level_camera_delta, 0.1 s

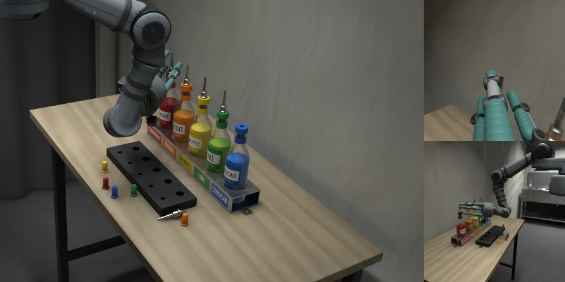R -61 643 1554, 31 -13 94, 54 -79 -29, 38. Camera 883, 4 49 87, 100 -9 0

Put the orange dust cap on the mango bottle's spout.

R500477500500500500500
